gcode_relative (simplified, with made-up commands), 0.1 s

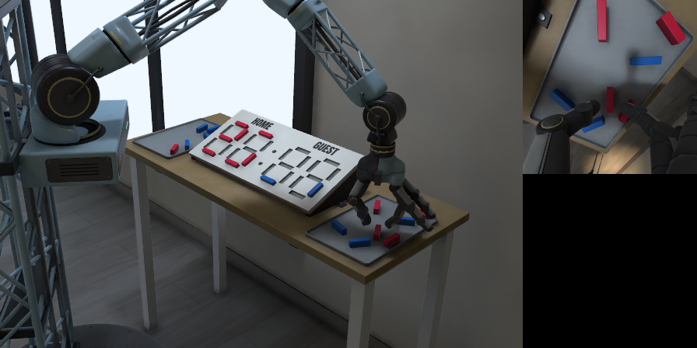R 790 -80 54, 3 -2 -100, 91 -41 3, 33, tips 0 -29 176, 30 124 157, 0 27 178, -30 122 159. Base. Camera 331 -1405 822, 11 90 -43, 99 -12 1

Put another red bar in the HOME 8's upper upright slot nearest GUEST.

G91 G1 X-0.1 Y-0.1 Z-5.6 A0.0 B0.0 C0.2 S23.3
M100 (thumb) 0.0 1.5 0.0
M100 (middle) 0.0 -1.1 0.0
